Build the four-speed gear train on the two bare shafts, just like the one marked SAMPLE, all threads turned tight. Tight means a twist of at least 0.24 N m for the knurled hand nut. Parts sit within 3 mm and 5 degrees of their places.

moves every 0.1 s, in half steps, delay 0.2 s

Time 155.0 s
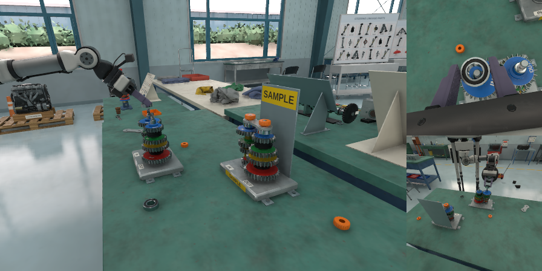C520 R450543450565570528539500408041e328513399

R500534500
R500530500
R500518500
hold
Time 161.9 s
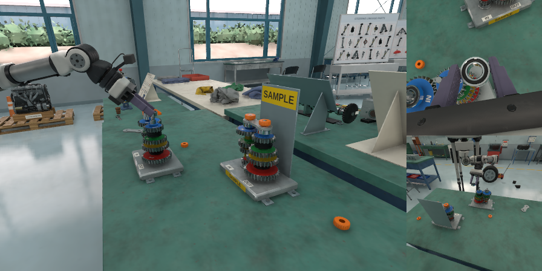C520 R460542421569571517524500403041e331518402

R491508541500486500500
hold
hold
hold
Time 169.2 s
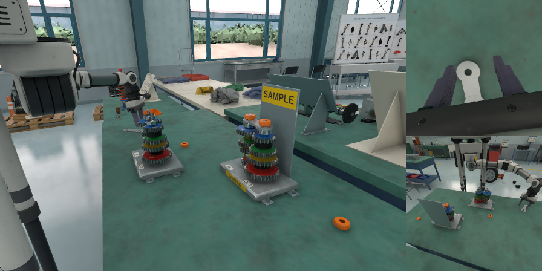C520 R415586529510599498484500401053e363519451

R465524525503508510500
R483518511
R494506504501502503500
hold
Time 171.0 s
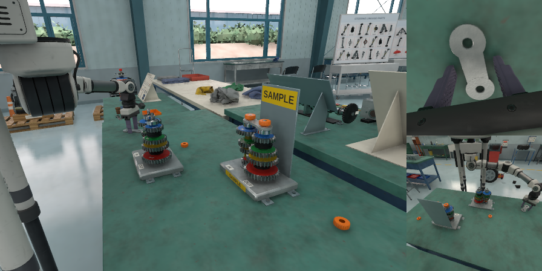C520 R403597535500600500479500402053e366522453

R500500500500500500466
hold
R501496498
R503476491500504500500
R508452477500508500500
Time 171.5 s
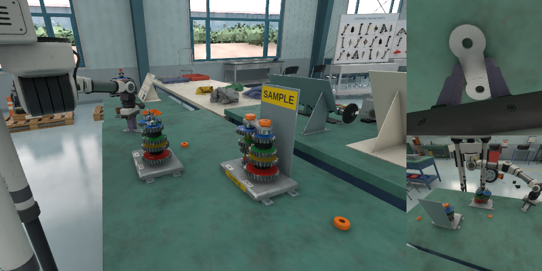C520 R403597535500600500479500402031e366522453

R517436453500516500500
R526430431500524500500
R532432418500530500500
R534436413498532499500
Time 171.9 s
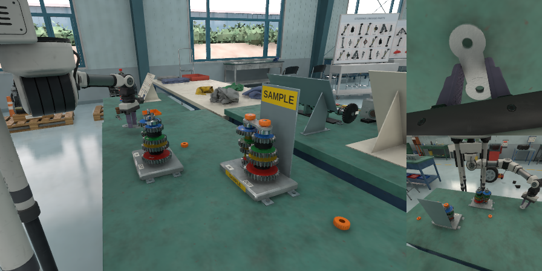C520 R406587528500600501471500404031e362517451

R534440408498532499500
R532442407498532499500
R531444405498532499500
R531444405498532499500
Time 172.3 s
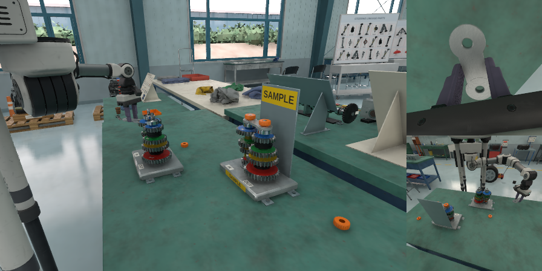C520 R412574511500600501451501413031e353509443

R531446405500532500500
R531448405499532502500
R533446406497532501500
R535446406498532499500
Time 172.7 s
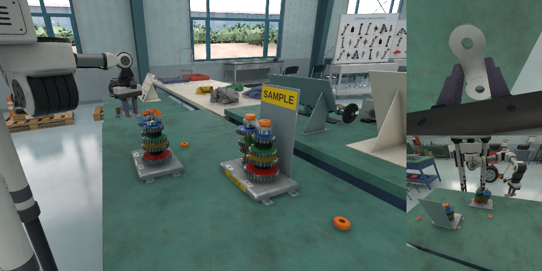C520 R419563491500600501433501426031e347501436

R536446409498532499500
R538446409498532499500
R540448408498530499500
R539454406500526500500
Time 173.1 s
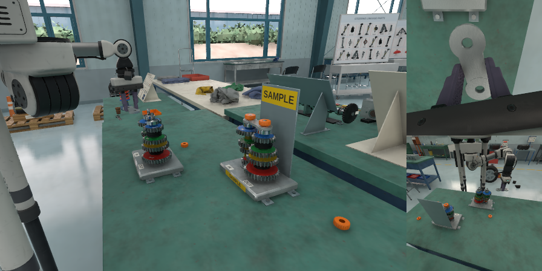C520 R426552473500600501418500443031e345495432

R535466400499522502500
R530478400497518501500
R523492415498512499500
R515502435
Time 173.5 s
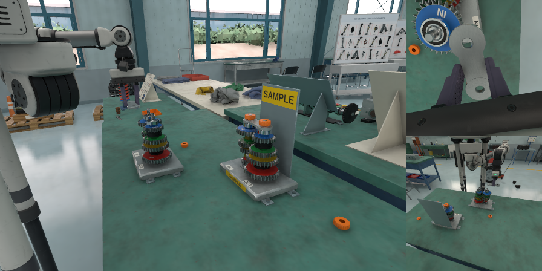C520 R434544453499600501409500458031e346490430

R507504464
hold
hold
hold
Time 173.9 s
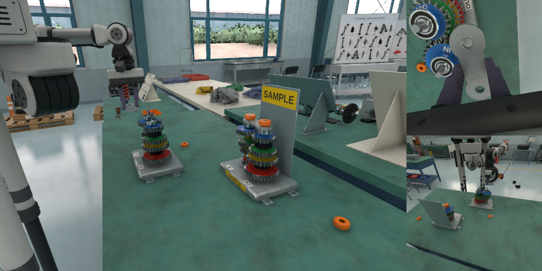C520 R436544442500600500408500461031e346489430

R524498498
R548498498
R565500498
R565502498
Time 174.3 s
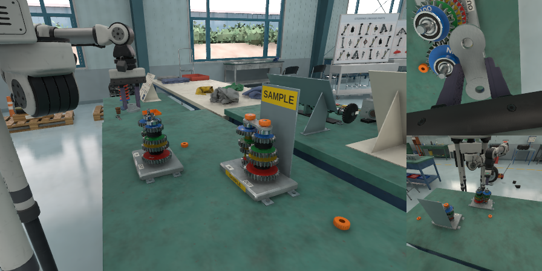C520 R439544442500600500408500461031e347488431

R554502499e555504548
R540506500e541528545
R523514500e522532532
R509520499
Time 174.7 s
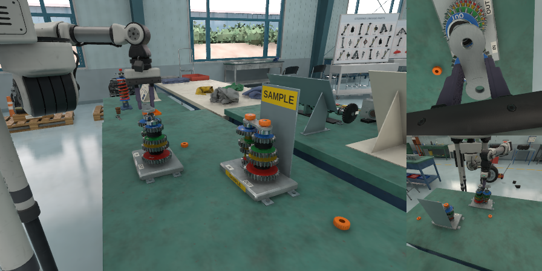C520 R451544441500600500408500461031e359485442

R501522498
R500524500
R500524500
R499520502
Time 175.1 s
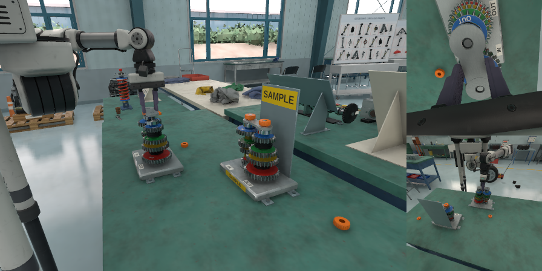C520 R453548441500600500408500461031e362490446

R500512500
hold
hold
R500500500500500500521
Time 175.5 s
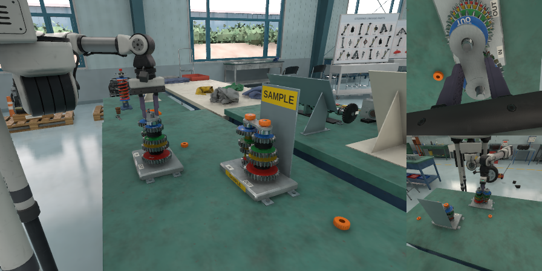C520 R453552441500600500408500461031e362492447

hold
hold
hold
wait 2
R501498503
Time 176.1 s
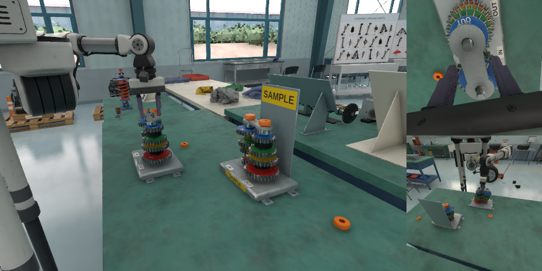C520 R453552441500600500408500461053e362492447

R513482511500496500500
R528466523500488500500
R544462537500476500500
R554472550500468500500
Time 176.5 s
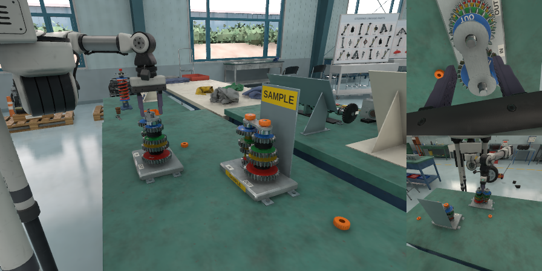C520 R455549443500600500409500460052e363491447

R556488555500464500500
R552502555500462500500e552506528
R548518556500462500500e548530533
R545534557500462500500e544534531
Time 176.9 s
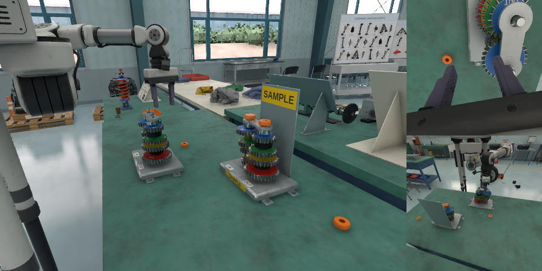C520 R465545453500600500420500440052e373486451

R540556560500462500500
R535572560500462500500
R529584555501462498500
R521586548501462498500
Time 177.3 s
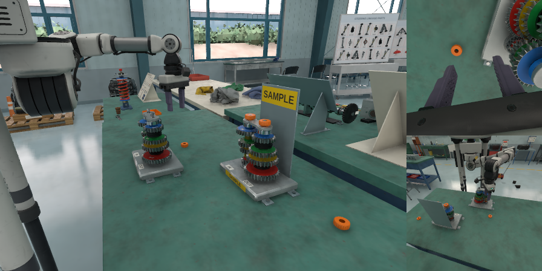C520 R474553465499600500439499421052e383492457

R511586538501462498500
R505584532502462501500
R499586525502462501500
R495584519500464500500
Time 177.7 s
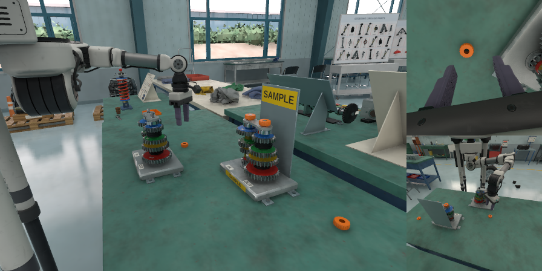C520 R478571474500600499463499407052e388499461

R495574513501472498500
R497558508501482498500
R498532506500490500500
R499512502500496500500
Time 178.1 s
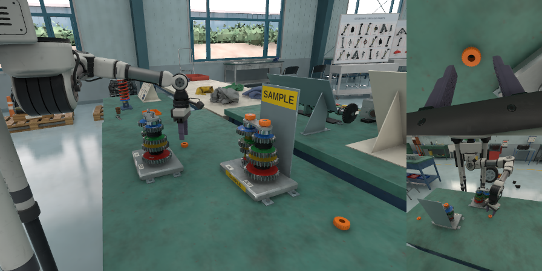C520 R477587478500600500484500401052e390507463

hold
hold
R501514503
R502528505
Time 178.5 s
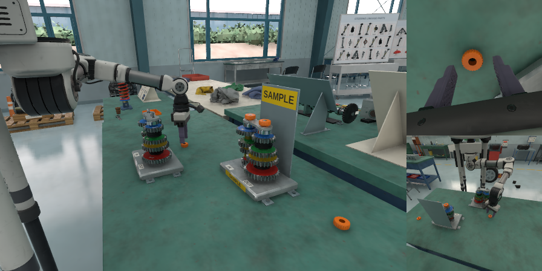C520 R477590478500600500487500401052e390509463

R501534503
R502530501
R500518500
hold
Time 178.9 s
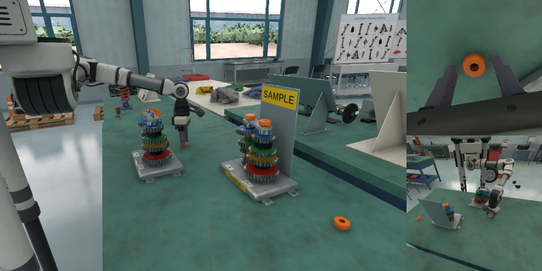C520 R477595479500600500487500401052e391511463

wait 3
R500500500500500500460
R500500500500500500460
R500500500500500500460
hold
hold
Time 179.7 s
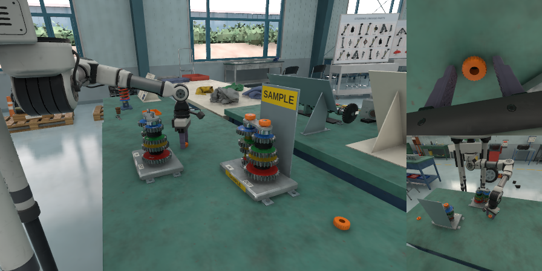C520 R477597479500600500487500401052e391513463

R500500500500500500461
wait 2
R500496500
R498474499
R494446498
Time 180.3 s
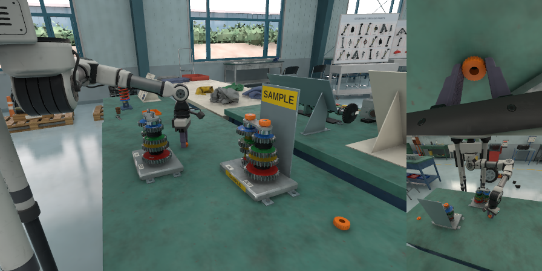C520 R477597479500600500487500401032e391513463

R483418494500498500500
R474402488e463454484
R466396483500496500500
R458398480500496500500
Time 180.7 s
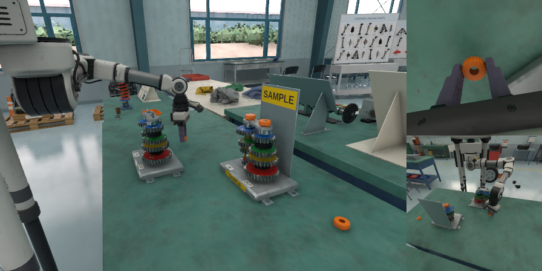C520 R476587478500600500488500401032e388507462

R452402480499494502500
R448404479499494502500
R444406477499492502500
R437410475500492500500
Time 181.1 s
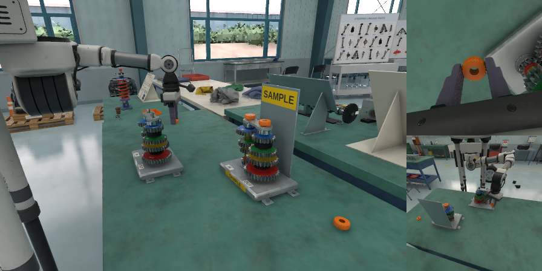C520 R467566474500600501491501400032e378496457

R430422465
R426436453499502502500
R428460435499508502500
R437480423497510501500
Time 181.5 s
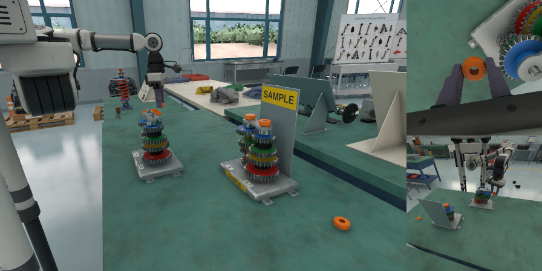C520 R455548469501600501496501400032e366487447

R452498427497508501500
R472506443
R488508468
R496504488
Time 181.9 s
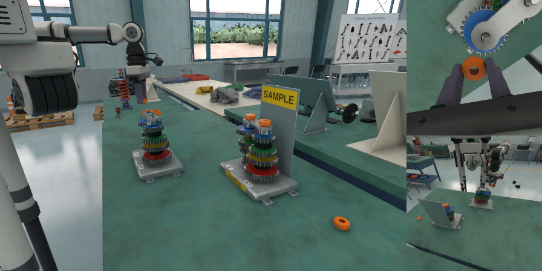C520 R442542455500600500490500400032e353485436

hold
R500500500
R504500500
R524500498
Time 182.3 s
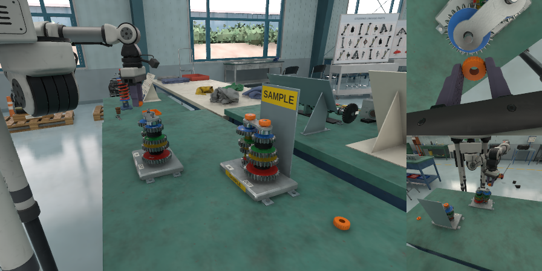C520 R440543450500600500490500400032e351485434

R544500495e535506538
R546502496e539518544
R535506498e527524536
R518512498
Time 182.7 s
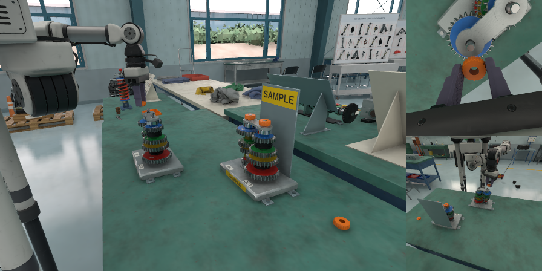C520 R445543450500600500490500400032e355485438

R507518498
R500522500
R500520500
R500512500501500498500
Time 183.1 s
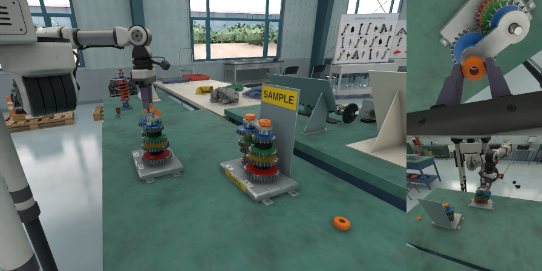C520 R450546450500600500490500400032e359489443

hold
R502504501
hold
R502504501500508500500
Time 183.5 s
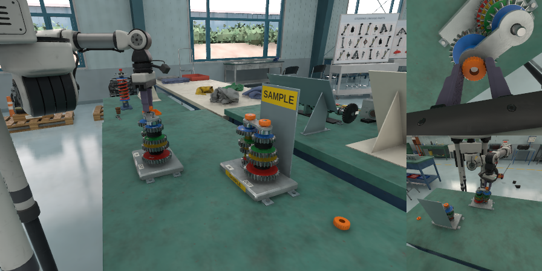C520 R449548450500600500490500400032e359490443

R502504501500546500500
R502504501501588498500
R502504501501612498500
R502502501501616498500
